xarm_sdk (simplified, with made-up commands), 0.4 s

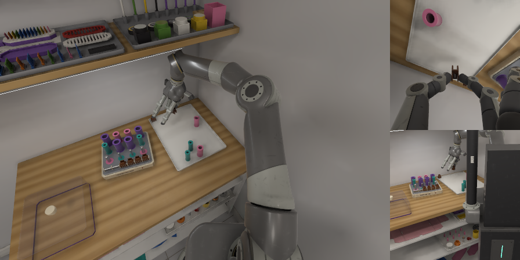R 740 294 134, 10 19 -98, -84 53 1, 15, tips 0 -20 176, 30 120 161, 0 18 178, -30 120 161. Base. Camera 18 159 778, 66 2 -75, 3 -100 0
arm.set_servo_cartesian([740.5, 294.1, 133.6, 179.2, 12.3, -122.5])
arm.set_gripper_position(81)
arm.move_thumb(0.0, -19.8, 175.8)
arm.move_index(30.3, 120.2, 161.1)
arm.move_middle(0.0, 18.0, 178.2)
arm.move_ring(-30.3, 119.8, 160.8)
base.move(0.0, 0.0, 0.0)

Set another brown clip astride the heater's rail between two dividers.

arm.set_servo_cartesian([650.3, 331.1, 134.3, 178.9, 12.0, -109.8])
arm.set_gripper_position(63)
arm.move_thumb(0.0, -18.6, 175.9)
arm.move_index(30.3, 118.3, 161.4)
arm.move_middle(0.0, 16.1, 177.5)
arm.move_ring(-30.3, 119.0, 161.1)
